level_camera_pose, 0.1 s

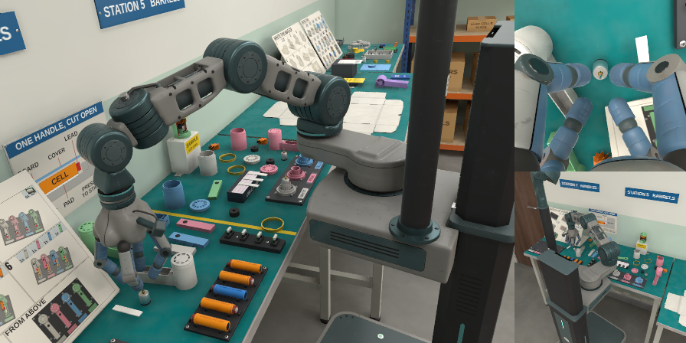R -267 518 635, 1 100 0, -99 1 -15, 33, tips 0 -26 157, 26 0 157, 0 26 157, -25 0 157. Base. Camera 592, -4 45 89, 100 8 0
R433629409501600500401501485033t500500500i500500500m500500500r500500500 B500500500

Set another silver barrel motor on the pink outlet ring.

R433632409500600500401500485033i500500499
